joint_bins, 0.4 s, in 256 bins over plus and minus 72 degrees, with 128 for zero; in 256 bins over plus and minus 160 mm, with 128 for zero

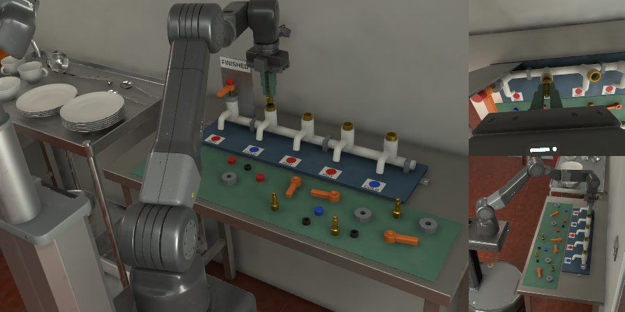R joints -20 59 39 0 82 20, 734 179 150, -1 0 -100, 0 -100 0, 11. Torso joints 452. Base. Camera -482 -611 894, 66 51 -55, 56 -82 -9

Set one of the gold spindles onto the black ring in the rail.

128 129 131 128 124 128 0 128 128 128 128
